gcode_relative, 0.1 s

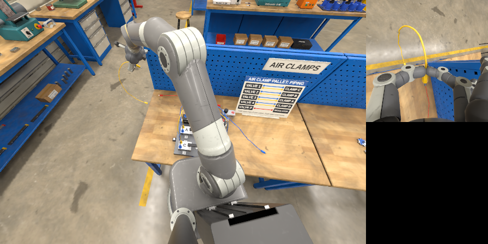R 808 306 375, 51 23 -83, 79 -50 35, 0, tips 0 -14 159, 30 118 162, 0 6 162, -30 117 164. Base. Camera 7 144 890, 51 -10 -85, -19 -98 0

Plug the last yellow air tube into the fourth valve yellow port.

G91 G1 X0.4 Y14.7 Z5.9 A4.6 B1.2 C-4.6 S0.1
